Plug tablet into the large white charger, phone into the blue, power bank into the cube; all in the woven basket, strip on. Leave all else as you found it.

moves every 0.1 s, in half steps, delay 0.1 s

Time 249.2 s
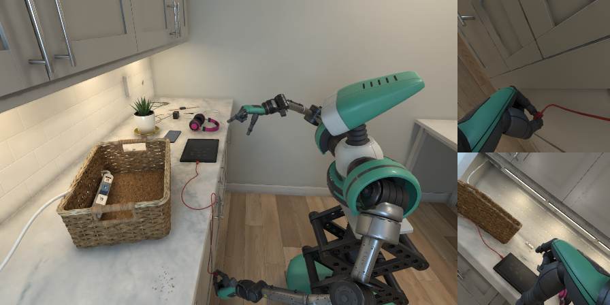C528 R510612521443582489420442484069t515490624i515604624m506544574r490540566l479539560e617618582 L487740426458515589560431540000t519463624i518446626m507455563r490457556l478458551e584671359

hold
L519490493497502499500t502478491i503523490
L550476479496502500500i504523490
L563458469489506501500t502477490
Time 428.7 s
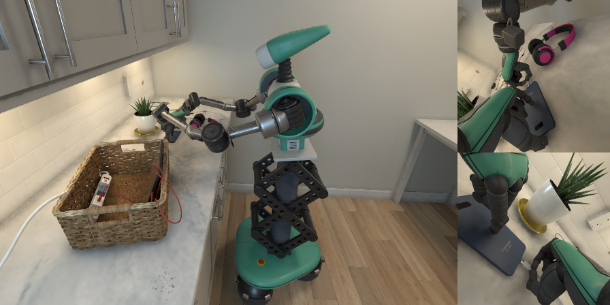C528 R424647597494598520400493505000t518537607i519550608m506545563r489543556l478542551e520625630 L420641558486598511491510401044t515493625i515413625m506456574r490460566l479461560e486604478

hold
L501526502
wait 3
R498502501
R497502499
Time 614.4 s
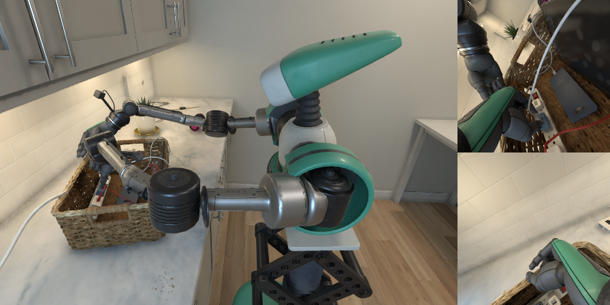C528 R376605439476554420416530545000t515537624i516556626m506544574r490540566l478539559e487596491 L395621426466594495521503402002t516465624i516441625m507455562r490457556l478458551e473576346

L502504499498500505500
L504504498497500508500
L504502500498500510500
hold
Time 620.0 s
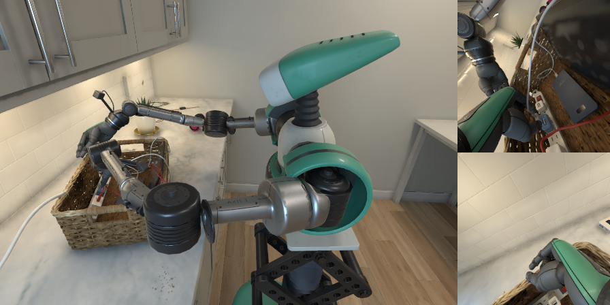C528 R375605439476554420416530545000t515537624i516556626m506544574r490540566l478539559e487596491 L396619425454588507513515402002t515465624i516441625m507455562r490457556l478458551e475578335

hold
hold
L496500500504498489500
L493502499510496478500
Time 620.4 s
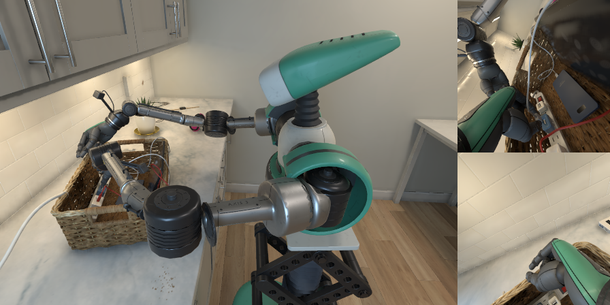C528 R375605439476554420416530545000t515537624i516556626m506544574r490540566l478539559e487596491 L396619425454588508513515402002t515465624i516441625m507455562r490457556l478458551e475579336

L489504501510498473500
L489504501506500475500
L494502501501500484500
L497502499
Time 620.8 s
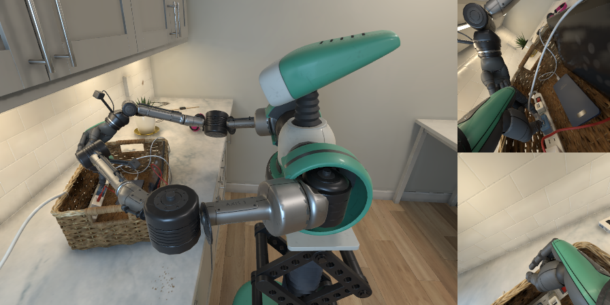C528 R375605439476554420416530545000t515537624i516556626m506544574r490540566l478539559e487596491 L395620425470595513517518403002t515465624i516441625m507455562r490457556l478458551e474582341

L499502498500500500500
L499502498
hold
L498500501
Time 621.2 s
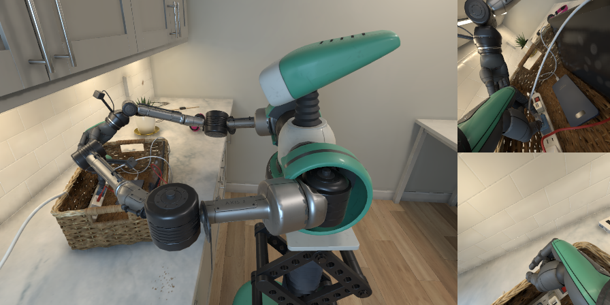C528 R375605439476554420416530545000t515537624i516556626m506544574r490540566l478539559e487596491 L395621425471595512517518403002t515465624i516441625m507455562r490457556l478458551e474582341

hold
L500500500
hold
hold
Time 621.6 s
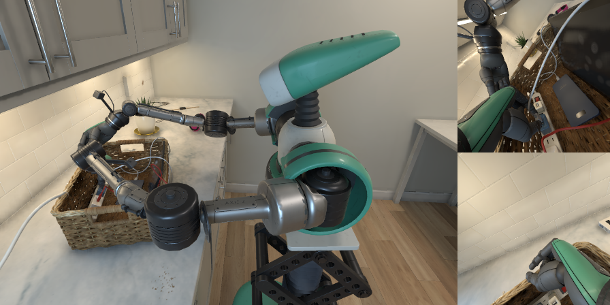C528 R375605439476554420416530545000t515537624i516556626m506544574r490540566l478539559e487596491 L394621425471595512517518403002t515465624i516441625m507455562r490457556l478458551e474582342

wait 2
L501500497
hold
L501500497
hold
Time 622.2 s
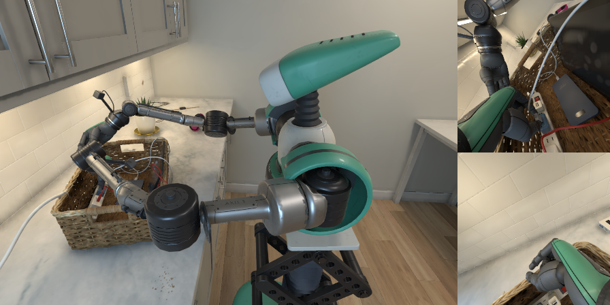C528 R375605439476554420416530545000t515537624i516556626m506544574r490540566l478539559e487596491 L394621425471595512517518403002t515465624i516441625m507455562r490457556l478458551e474582341

L500500500497498503500
L501500502492496506500
L503502503488494508500
L504502505489494510500e498474501
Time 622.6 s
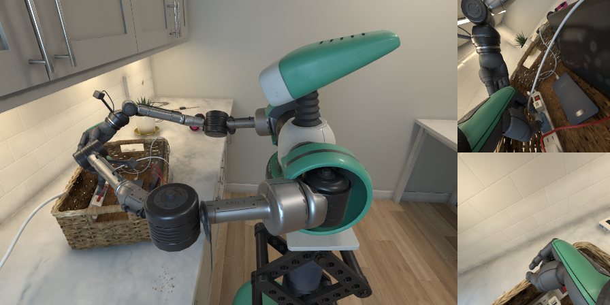C528 R375605439476554420416530545000t515537624i516556626m506544574r490540566l478539559e487596491 L394621424469595510518516403002t515465624i516441625m507455562r490457556l478458551e474581341

L503502505489494510500
L503502505489494510500
L503504505489496510500
L503504503493498508500
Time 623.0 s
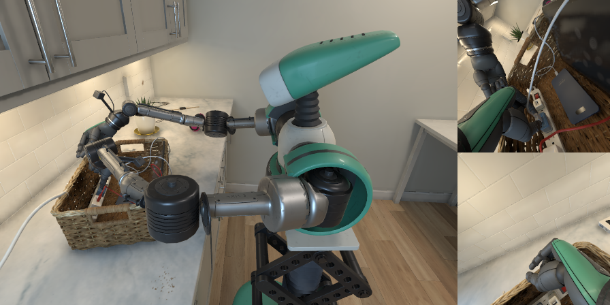C528 R375605439476554420416530545000t515537624i516556626m506544574r490540566l478539559e486596491 L395622425462593500522509403002t515465624i516441625m507455562r490457556l478458551e474576341

L501504502495498504500t504471487i505527487
hold
hold
hold
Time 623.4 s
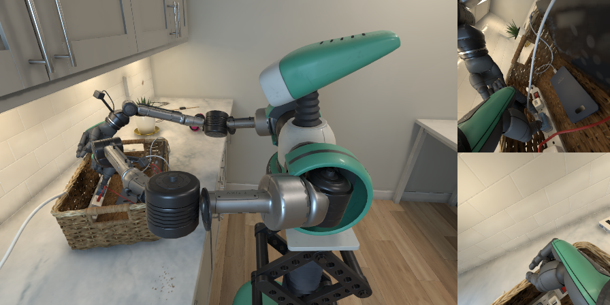C528 R375605439476554420416530545000t515537624i516556626m506544574r490540566l478539559e486596491 L395622426459591496523506403002t515465624i517441625m507455562r490457556l478458551e474575342

L500504500
L498506501
L497508499
L496508500
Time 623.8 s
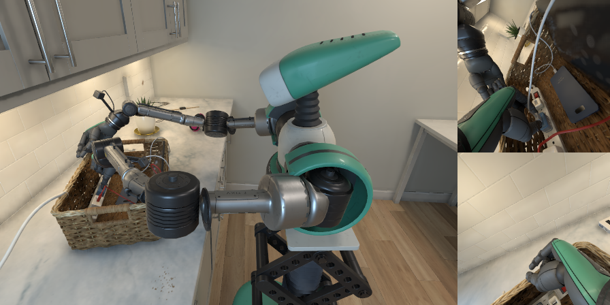C528 R375605439476554420416530545000t515537624i516556626m506544574r490540566l478539559e486596491 L395622426459591496523506403002t515465624i517441625m507455562r490457556l478458551e474575342

L496510500
L496510500
hold
hold
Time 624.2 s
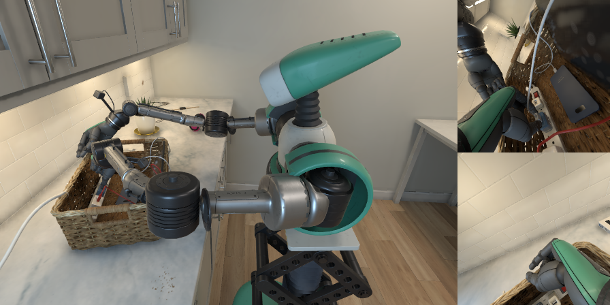C528 R376605439476554420416530545000t515537624i516556626m506544574r490540566l478539559e487596491 L394623426459591496523506403002t515465624i517441625m507455562r490457556l478458551e474575342

hold
R498510501 Lt505471487
R498518501
R498522501
R498520501
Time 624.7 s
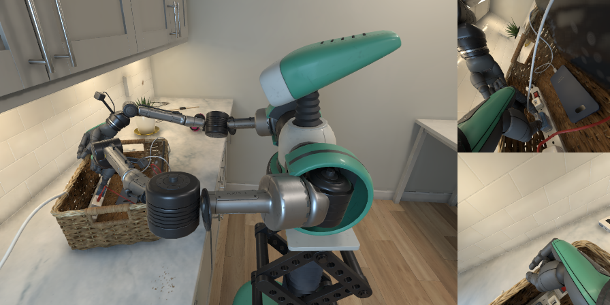C528 R376607439476554420416530545000t515537624i516556626m506544574r490540566l478539559e487597491 L394623426459591496523506403002t516465624i517441625m507455562r490457556l478458551e474575342

R496522500r500501501
R495522498
R495524498r500501502
R493526499
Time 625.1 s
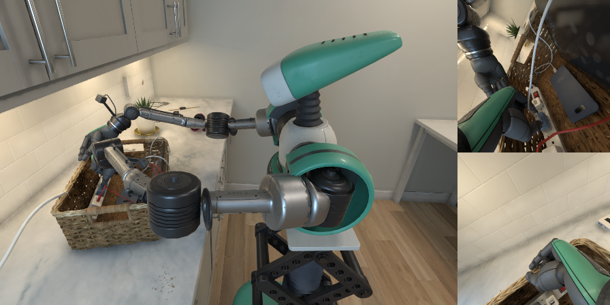C528 R376609439475555420416529546000t515537624i516556626m506544574r490539564l478539559e487598491 L395623426458591496523506403002t516465624i517441625m507455562r490457556l478458551e474575342

hold
Rm501500500
Rr500502503
hold
Lt504477491i503521491
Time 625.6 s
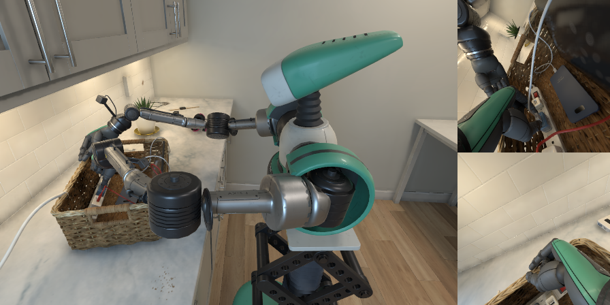C528 R376609439474555421416528546000t515537625i516556626m506543574r491539564l478539559e487598491 L395623426458591496523506403002t516465624i517441625m507455562r490457556l478458551e474576342

Ri500501499r499503503 L496504500t501492498i500507498
L498502501t500501500i500499500
Rr499503504 L498500501t500501500
Lt500502500i500499500
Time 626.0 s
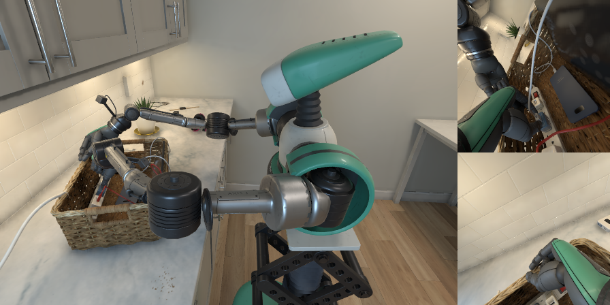C528 R376609439474555421416528546000t515537625i516556625m506544574r491539564l478539559e487598491 L395623426459591496523506403005t515467624i516439625m507455562r490457556l478458551e474575342

Ri500500501 Lt500502500i500499500
Rr499503505 L496500502t500506500i500495500m500501502r500501501l500501501
L498498501i499494500m500501506r500501502l500500503
Rr499504505 L500494500t500504500i499496500r500502506l500501503
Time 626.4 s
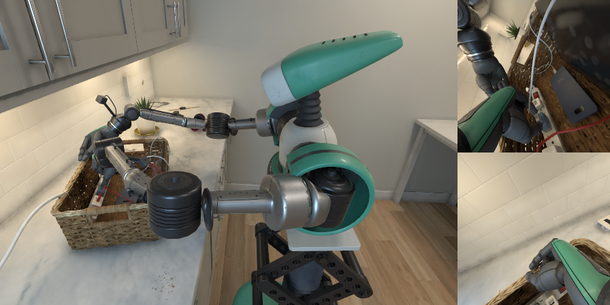C528 R376609439474555421416528547000t515537625i516557626m506544575r490539565l478539559e487598491 L396622426459591496523506403011t515472624i516435625m507456565r490458557l478459552e474575342

L501490502m499500506r500501504l501502506
Rr499504505 L502486504m499500506r500502507
Rr499504506 L499492503r500501505l500500503
Rm501499499r499505506 Lm500501503r500501504l500500502
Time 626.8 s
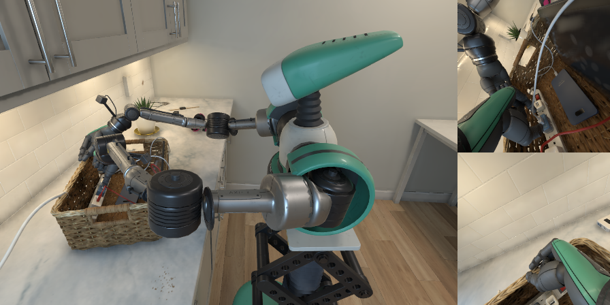C528 R376609439474555421416528547000t515537625i516557626m506544575r490539565l478539559e487598491 L397619426458591496523506403013t515473624i516433625m506456572r490460564l478461558e474573341

Lm500500502r500500502
hold
Ll501500501
Rr498504506
L492506502
Ri499500499m502499499 L487508501
L486510502
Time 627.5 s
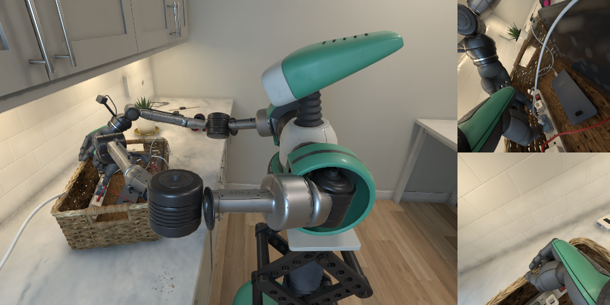C528 R376609439474555421416528547000t515537625i516556626m506544575r490540566l478539559e487598492 L397619426459591496523506403013t515473624i516433625m506456574r490460566l479461559e474574341

Rm502499498r499505505
L490506502
Ri500500501
hold
Lt500498500i500502500
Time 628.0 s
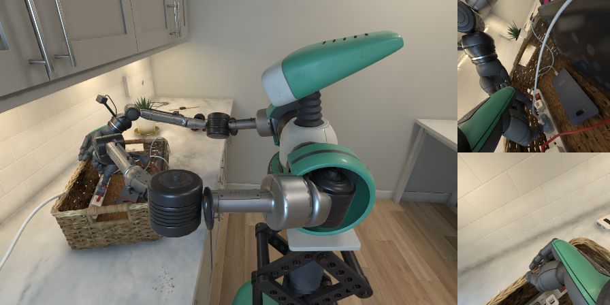C528 R376608439474555421416528547000t515537625i516556626m507543574r490540566l478539559e487598492 L396620426459591496523506403013t515473624i516433625m506456574r490460566l479461559e474574342

Lt500496500i500505500
Lt500496500
Rm501500500 Lt500496500i500505500
Lt500496500i500505500
Li500505500
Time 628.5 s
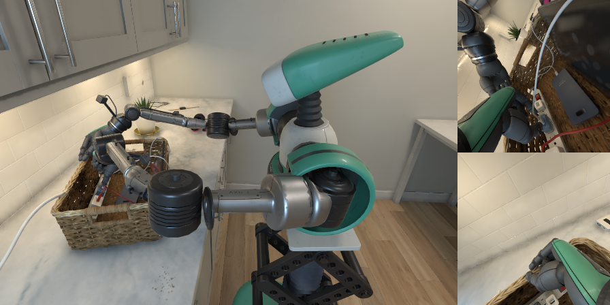C528 R376608439474555421416528547000t515537625i516556626m507543574r490540566l478539559e487598492 L396620426459591496523506403006t516469624i516438626m506456574r490460566l479461559e474574342

Ri500500499 Lt499496500i500505500
Rr500504505 Lt499496500i500505500
Lt500496500i501505500
Rm500501500 Lt500496500i501506500
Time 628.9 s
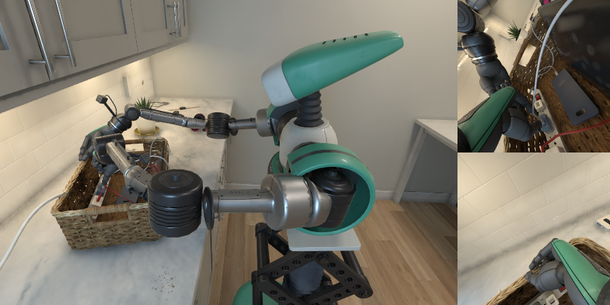C528 R376608439474555421416528547000t515537625i516556625m507543574r490541566l478539559e487598492 L396619426459591496523506403000t515465624i516444626m506456574r490460566l479461559e474574342

Ri500500501 Lt500496500
Rr499503504 Lt500496500i500501500
Rm500500501 Lt501494498i501507498
Lt502483494i503519493m500500497r500500497l500500498
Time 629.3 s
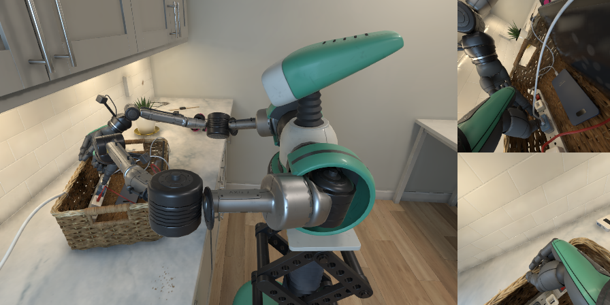C528 R376608439474556421416528547000t515537625i516556626m506544573r490541567l478539559e487598492 L397619426459591496523506403000t515462625i516446626m506456574r490460566l479461559e474574342

Lt502480492i504523490
Ri500501500 Lt502484494i503517493m500500497r500500497l500500497
Lt501490497i501511496m500500497r500500497
Rm500501501r499502503 Lt501494498i501506498m500500497l500500498
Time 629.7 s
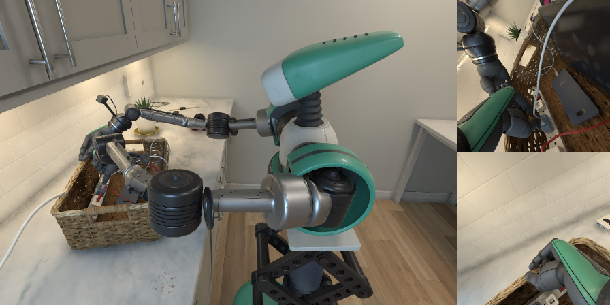C528 R376608439474555421416528547000t515537625i516556626m506543574r490541567l478539559e487598492 L396619426458591496523506403000t514458623i517451625m506456571r490460563l479460557e474574342

Ri499501500 Lr500499498
Lt502495499i501505498r500499500
Rr500502502 Lt502501500i500498500m500500502r500500502l500500501
Lt502509500i498488500m500500505r500501503l500500502
Lt502511500i498482501m500500506r500501503
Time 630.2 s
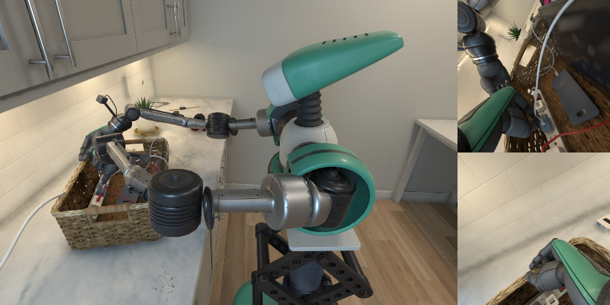C528 R376608439474555421416528547000t515537625i516556625m506543574r490541567l478539559e487598492 L396619426458591496523506403000t514462624i517449626m506456571r490460563l478460556e474574342

Rm500502502 Lt501512500i498483499m500500504l500500502
Lt500507500i499491499r500500502l500500502
Lt500502500i500498500
hold
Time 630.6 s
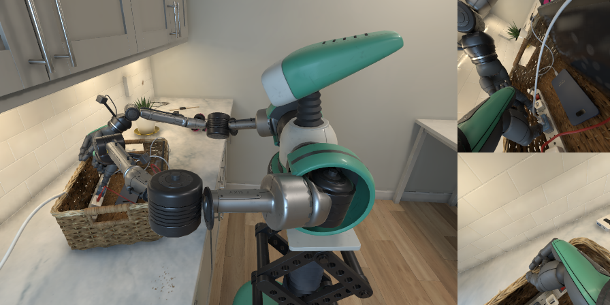C528 R376608439474555421416528547000t515537625i516556625m506543574r490540567l478539559e487598492 L396620426459591496523506403012t515473624i515434625m506456575r490460566l478461559e474574342

Rr499502502 Ll501500501
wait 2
L494508501
L495510503
Rm501502502 L493510503
Ri499502500r500501502 L493508503
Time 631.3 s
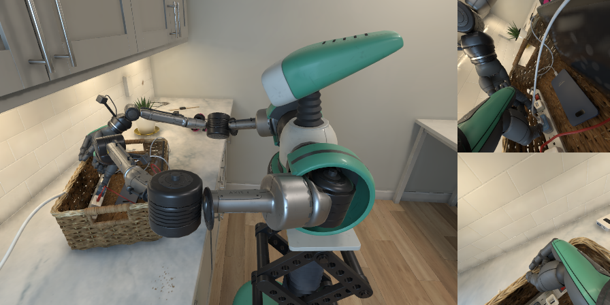C528 R376608439474555421416528547000t515537625i516556625m506543574r490541566l478539559e487598492 L397620426459591496523506403012t515472624i515434625m506456574r491460566l479461560e474574342

hold
hold
Lt500498500i500503500
Rr499501501 Lt500495500i500505500
Li500505500
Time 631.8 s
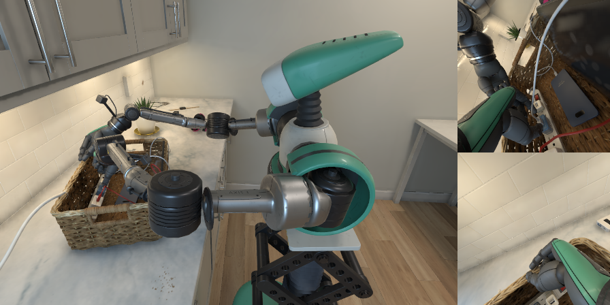C528 R376608439474555421416527547000t515537625i516557625m506544574r490540567l478539559e487598492 L397620426459591496523506403009t515471624i516436626m506456574r491460566l479461560e474574342

Ri499500500 Lt500496500i500505500
Lt500496500i500505500
Lt500496500i501505500
Ri500499500 Lt500501500i501506500
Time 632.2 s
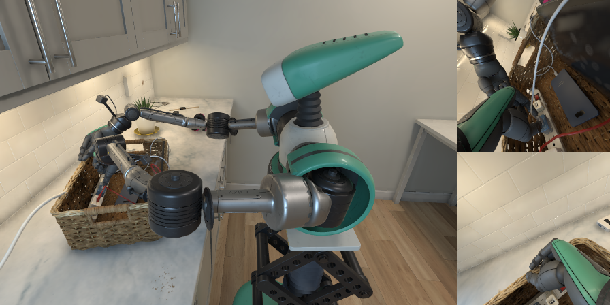C528 R376608439474555421416527547000t515537625i516557625m506544574r490540566l478539559e487598492 L397620426459591496523506403002t515466624i516442626m506456574r491460566l479461560e474574342

Rr499501501 Li501506500
Rm500501503 Lt501494498i501505498m500500499
Lt501491498i501506497m500500498r500499498l500500498
Lt501490498i501506497m500500497
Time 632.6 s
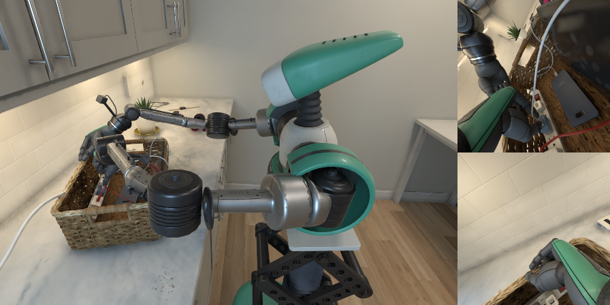C528 R376608439474555421416528547000t515537625i516557625m506543575r490540566l478539559e487598492 L397620427459591496523506403000t515464624i517447625m506456574r491460565l479461559e474574342

Lt501491498i501506498m500500497r500500497l500500497
Lt501491498i501507498m500500497r499500497
Rm501503502 Lt500491497i501509497m500500497l500500498
Lt501490496i502510496m500500497r500500497l500500498
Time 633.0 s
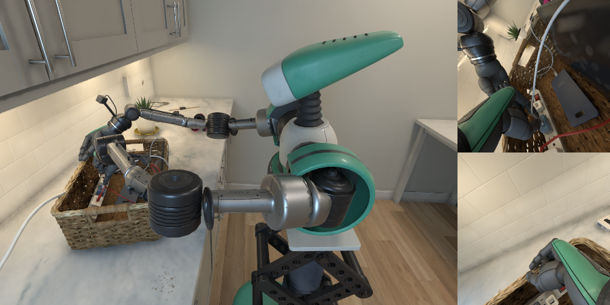C528 R376608439474555421416528547000t515537625i516557625m506543574r490540566l478539559e487598492 L397620427459591496523506403000t515462624i517447625m506456569r490460562l479460556e474574342

Lt501488496i502511496m500500497r500499498l500499498
Lt501487496i502512495m500500497r500499498l500499498
Rm500502502 Lt501486495i502513494
Lt501485495i502514494r500499499l500500499
Lt501484494i502515493m500499499r500499499
Lt502483494i502516493r500499498l500500499
